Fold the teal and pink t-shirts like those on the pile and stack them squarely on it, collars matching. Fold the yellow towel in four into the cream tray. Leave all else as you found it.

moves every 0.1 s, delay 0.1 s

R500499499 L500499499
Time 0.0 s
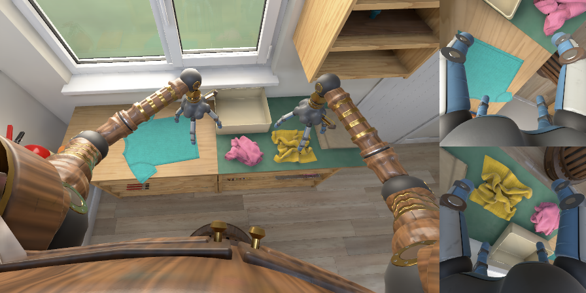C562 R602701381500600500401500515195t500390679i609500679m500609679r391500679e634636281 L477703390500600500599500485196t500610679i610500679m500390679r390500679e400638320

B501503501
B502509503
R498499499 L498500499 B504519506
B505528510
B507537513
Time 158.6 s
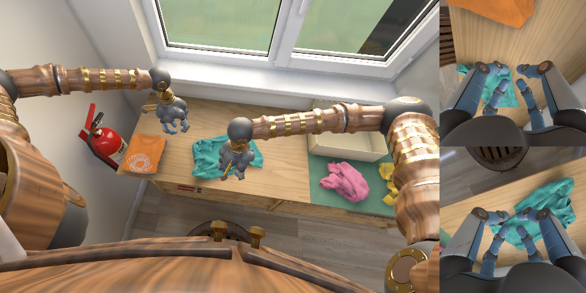C562 R522693328500600500469500595032t500474679i526500679m500526679r475500679e624601321 L456693378506600496417507555032t500526679i525500679m500475679r475500679e369583330

R538497502500502500500 L498497504501484502500
R539497503500503500500e530486480 L497497504501484501500
R540497503500503499500 L497497504500484501500
R542498504499503499500 L498497505500484502500
R544498505499503500500 L498498505501485502500
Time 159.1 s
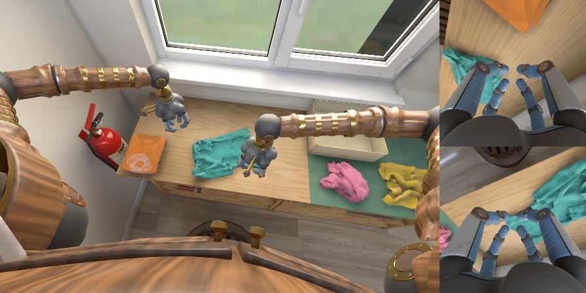C562 R545692330500600500474500597032t500474679i526500679m500526679r475500679e645593307 L453692382504600498403504524032t500526679i525500679m500475679r475500679e369585329

R545498505500503500500e529483473 L498498505501485502500
R546498504e527481473 L498498504500484501500
R546498504500502500500e524484472 L498498504500485501500
R543499505500503500500e521485474 L498498504500486502500
R539499504 L499498504501487501500
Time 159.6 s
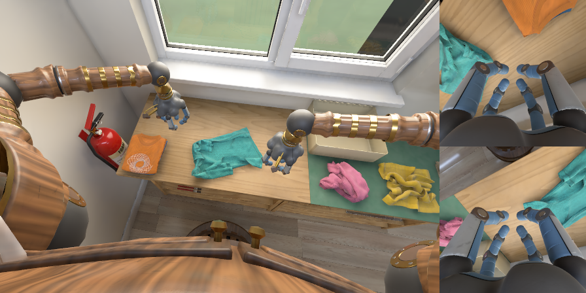C562 R570691333500600500479500598032t500474679i526500679m500526679r475500679e660584291 L452691385501600499400501495032t500526679i525500679m500475679r475500679e369586330

R531499503500502499500 L499499503501490501500
R522499502 L499500501500493501500e504500504
R511499500
hold
hold
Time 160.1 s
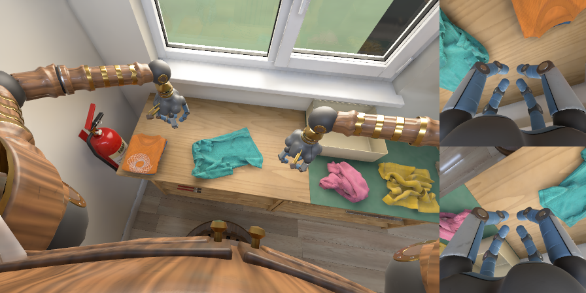C562 R582691335500600500481500598032t500474679i526500679m500526679r475500679e664581284 L451691387500600500402500481032t500526679i525500679m500475679r475500679e370587330

hold
hold
hold
R499500499 L499499499
hold
hold
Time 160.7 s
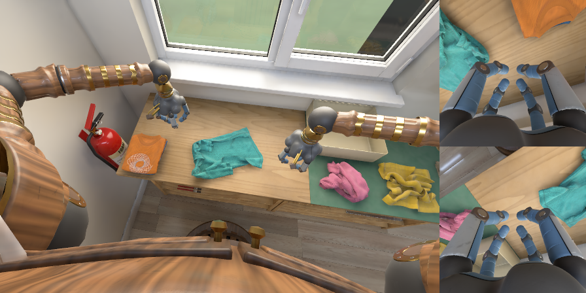C562 R582691335500600500481500598032t500474679i526500679m500526679r475500679e664581285 L451691387500600500402500481032t500526679i525500679m500475679r475500679e370587330

L501499499
R498500500 L509499500
R496500500500499500500 L518500501500499500500
R495501500500498501500 L527501503
R494502501501497501500 L534501504e526505521
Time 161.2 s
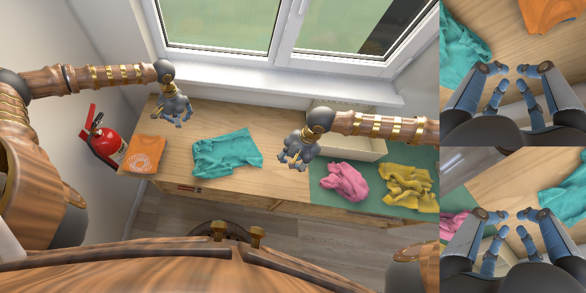C562 R581691335500600500480500598032t500474679i526500679m500526679r475500679e663581285 L456692387500600500402500481032t500526679i525500679m500475679r475500679e372588332

R492504501501496500500 L541502504500499500500
R490505501500496500500 L544503504
R490506502500497500500 L544505504501499500500
R489506502500497500500 L543505503501499500500e537509520
R488507502500496500500 L543506502e538508519
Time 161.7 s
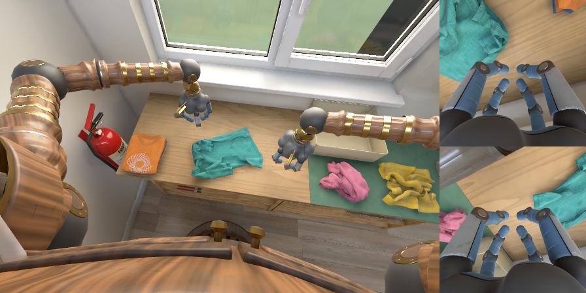C562 R576694337500600500474500596032t500474679i526500679m500526679r475500679e660584289 L479694390500600500402499479032t500526679i525500679m500475679r475500679e388592343

R488508502500496500500 L543507502501499499500e538508517
R487509503501496500500 L543507501
R487509503501496500500 L543507501500499500500
R485510503500495500500e488506515 L543509500500499500500
R485511505500495500500e487506516 L543510500501498499500
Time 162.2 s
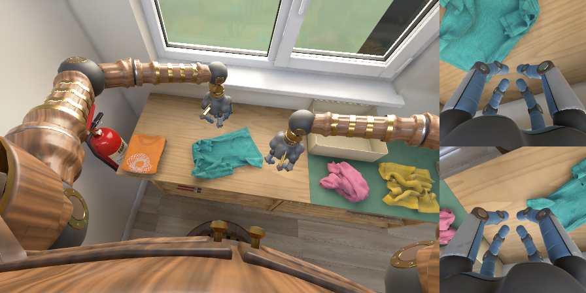C562 R568700339500600500465500594032t500474679i526500679m500526679r475500679e654589297 L506699391499600499403499477032t500526679i525500679m500475679r475500679e414598353

R483513505500495500500e485510516 L543512500501498499500
R482514505500494500500e484512515 L543514500
R483516505501494500500e484512514 L542516499501499500500
R483518504501495500500 L539518497501498500500
R485519503500495500500 L534518496501498499500
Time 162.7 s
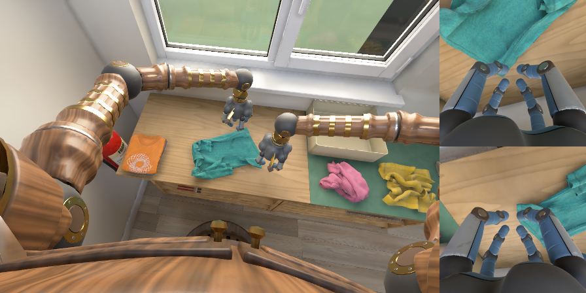C562 R558709342500600500455500589032t500474679i526500679m500526679r475500679e645595305 L529708391499600499404499474032t500526679i525500679m500475679r475500679e437604355

R488518503500496500500 L528517497e532510497
R490516501 L520517496e526508497
R493514500 L512514497
R496509499 L505508498
hold
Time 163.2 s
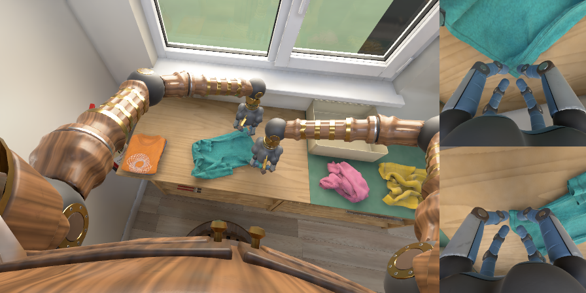C562 R554718343500600500452500588032t500474679i526500679m500526679r475500679e640601307 L540716390500600500404500473032t500526679i525500679m500475679r475500679e449608354

L499499498
hold
hold
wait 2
L498499500
hold
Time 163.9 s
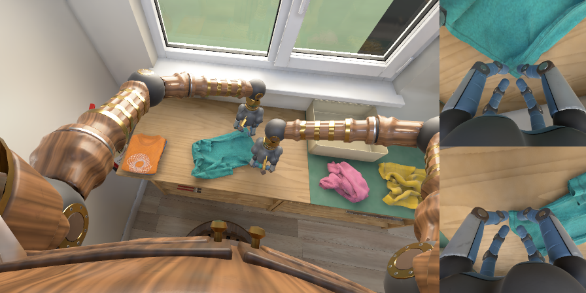C562 R554718343500600500452500588032t500474679i526500679m500526679r475500679e640601307 L540716390500600500404500473032t500526679i525500679m500475679r475500679e449608354

hold
hold
R498503498501499500500 L500503499
R497507498 L502508500
R498509498 L501510499
R499510499 L499509500
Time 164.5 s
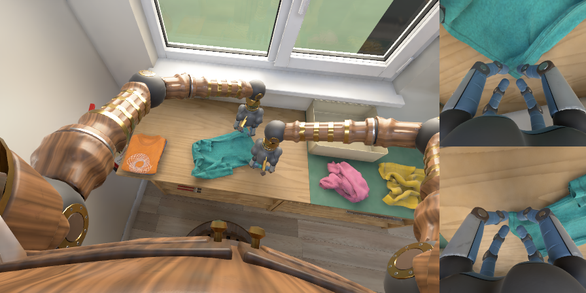C562 R554720343500600501451499587032t500474679i526500679m500526679r475500679e640602307 L541719391500600500404500473032t500526679i525500679m500475679r475500679e450610353

R499510499 L499509500
R499508499 L499508499
R499506499e496502503 L499507498
R499505499 L499505499
R499504499 L499503499
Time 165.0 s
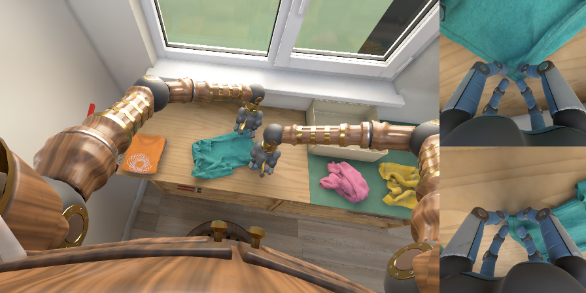C562 R554725343500600501451499587032t500474679i526500679m500526679r475500679e638605307 L540723391500600500404500473032t500526679i525500679m500475679r475500679e452612352

R499503499 L499502499
L499501499
hold
L499499499500499500500
Rr499500500
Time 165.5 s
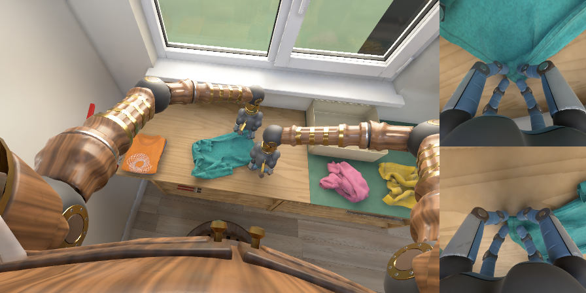C562 R554726343500600501451499587031t500474679i526500679m500525678r475500679e638605307 L540725391500600500404500473032t500526679i525500679m500475679r475500679e452613351

hold
Rt500503500i497500500m500499501r503500500 Lt500497500i498500500m500503500r503500500
R499500499t500505500i495500500m500496501r505500500 Lt500495500i495500500m500505500r505500500
R499500500t500505500i494500500 Lt500495500m500505500r505500500
Rt500505500i494500500m500495500r505500500 Lt500495500i495500500m500506500r506500500
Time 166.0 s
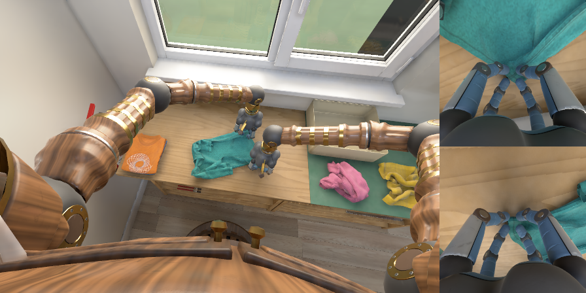C562 R554726343500600501451499587023t500479679i522500679m500522679r478500679e638605307 L540725391500600500404500472023t500521679i522500679m500478679r479500679e452613351

R498501500t500505500i494500500m500495500r505500500 Lt500495500i495500500m500506500r506500500
Rt500505500i494500499m500495500r505500500 Lt500495500i495500500m500506500r506500500
R499500499t500505500i494500499m500495500r505500500 Lt500495500i494500500m500506500r506500500
R499500499t500505500i494500500m500495500r506500500 Lt500495500i494500500m500506500r506500500
R498500500t500505500i495500500m500495500r506500500 Lt500495499i494500499m500507499r507500499
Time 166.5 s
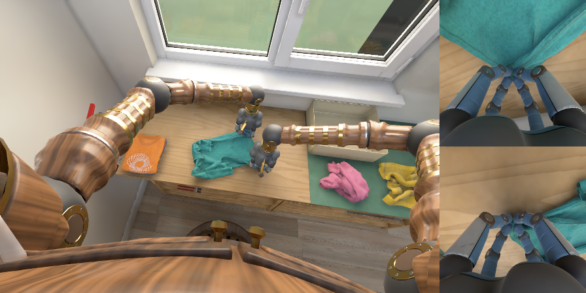C562 R554726344500600501451499587010t500486679i514500679m500515679r484500679e638605307 L541725391500600500404500472010t500515679i516500680m500486680r486500680e452613351

Rt500506499i494500499m500495500r506500499 Lt500494499i493500499m500507499r507500499
Rt500506500i493501499m500494500r508500499 Lt500494500i493501499m500508501r508500501
R499501500t500507499i491501500m500498499r504501498 Lt500493499i492501498m500509500r509500500
R499502500t500508500i494501499 Lt500491499i496501498m499510498r510500498
Rt500509499i492501496m500494497r508501496 Lt500489498i494501497
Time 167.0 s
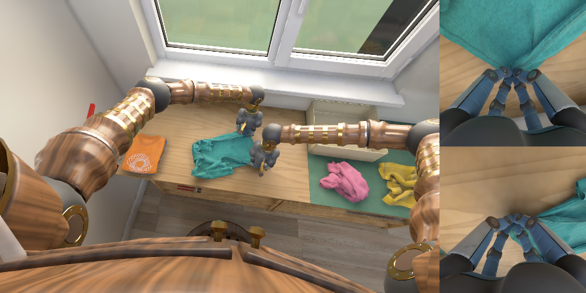C562 R553725344500600501451499587004t500490682i511499683m500514680r486500681e638605308 L541724391500600500404500472003t500512682i514499682m501489684r490501684e452613352

Rt500515490i478501487m500479489r522500488 Lt500484491i478501488m499524488r523499488
Rt500524482i462501477m500465478r535500478 Lt500474482i464501477m499539476r539499476
Rt500531476i452501467m500457468r543501468 Lt500467475i455501467m499548465r549500464
Lt500468477r549500465
Ri453501466 L499500499
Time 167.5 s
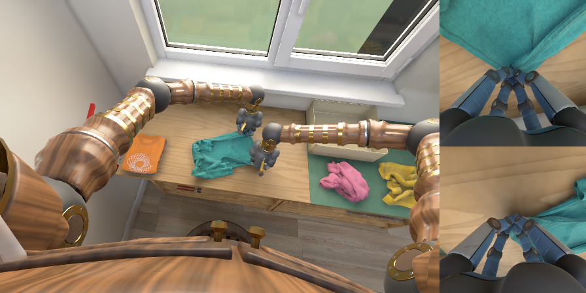C562 R553725344499600500451499587001t500492681i510499683m500512681r489499681e638605308 L541724391500600500404500472000t500510681i510502681m502492683r492500683e453613352

Rr542501468 Lr548500465
Rt500530478
R499503500i453501465 L499499499
R499500499500499499500 L498496499
R499495498 L495492500500498500500
R498487497500498500500 L493486500500497500500e494491504
R497480496500497500500 L491481500500496500500
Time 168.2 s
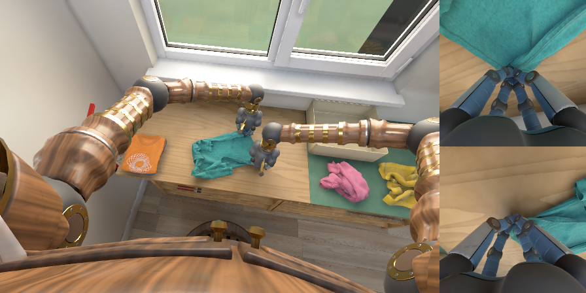C562 R553724344500600500450500587001t500492681i510499683m500512681r489499681e637604308 L539722391500600500405500470000t500510681i510502681m502492683r492500683e451612352

R498478496500497500500 L490479500500495500500
R497478495500497500500 L491479499500495500500
R498478496500497499500e502485506 L491479500500495500500
R498479497500496499500e502484506 L491480500500496500500t500496497i495498498m498505498r506500497
R497479496500496500500e502486504 L490481500500496500500m498502496r503500496
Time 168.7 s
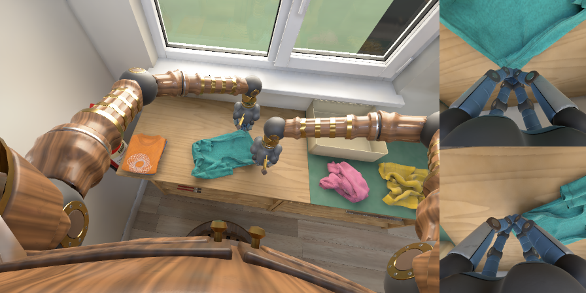C562 R552711342500600501444499583001t500492681i510499683m500512681r489499681e640596309 L534710391500600501408500461000t500511682i511502681m501492683r491500684e442606355

R498480496500497500500e503487503 L491481499500496500500t500495497
R498484496500498500500e502489503 L493485499499496500500t500487493i483499491m499515488r516500488
R499488497e501493502 L495489499t500486493i482499490m499517489r518500489
R499494498499499500500 L497494500500499500500t500491495i488499493m500512493r512501493
Lt500495497i494499496m500506497r507501496
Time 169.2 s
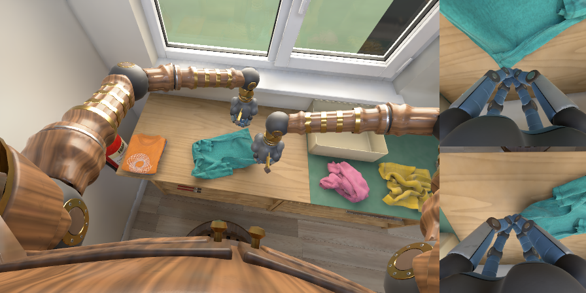C562 R552703341500600501441499581001t500492681i510499683m500512681r489499681e642590310 L531703391500600500410500456000t500510681i511500681m501490681r489499681e437603356

Lr506502496
Li492498496m500507496r508502496
Lt500494496m500508495r509501495
Lm499508495
Li491498495m499509495
hold
R500501499 L501500495
R500502499500501500500 L504502490i492498496m499508496
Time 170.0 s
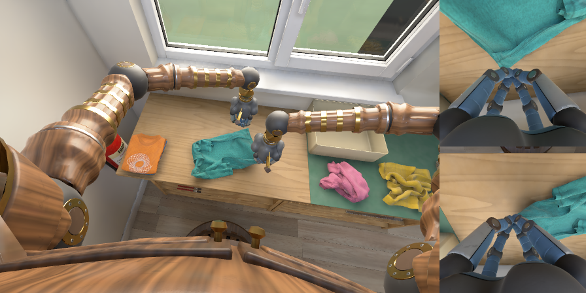C562 R552703341500600500441500581001t500492681i510499683m500512681r489499681e642590310 L531703391500600500410500456002t500510680i511500681m500489681r489499681e437604355

R501504499 L507504486m499508495r509502495
R502506498501501500500 L509505484e509503499
R502508497 L510507483t500495497r508502495e511503499
R502508496500502499500 L510508482i493498496
R502509496 L509510483m498508496
